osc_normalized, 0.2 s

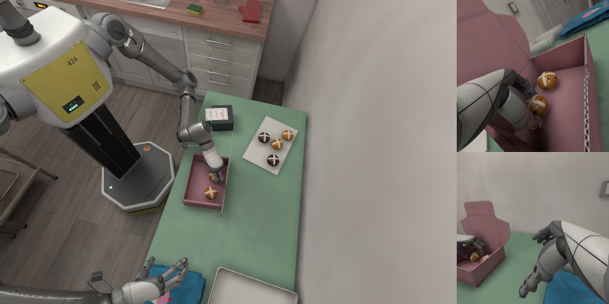R 696 -281 178, -6 71 -71, 87 39 31, 104, tips 9 -10 133, 25 112 135, 6 113 135, -11 113 131. L 633 100 33, 19 -10 -98, -88 43 -21, 46, tips 13 -19 134, 25 -81 136, 7 -81 136, -11 -45 64. Base. Camera 829 -201 976, -19 41 -89, 85 52 6

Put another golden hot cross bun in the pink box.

[0.000, 0.000, 0.000, 0.000, 0.000, 0.000, -1.00, 0.000, 0.000, 0.000, 0.000, 0.000, 0.000, 0.000, 0.000, 0.000, 0.000, 0.000, 0.000, 0.002, 0.002, -0.002, 0.000, 0.000, 0.000, 0.39, 0.004, 0.019, 0.001, 0.000, 0.000, 0.000, 0.000, -0.008, 0.003, 0.000, 0.000, 0.000, 0.000, 0.000, 0.000]
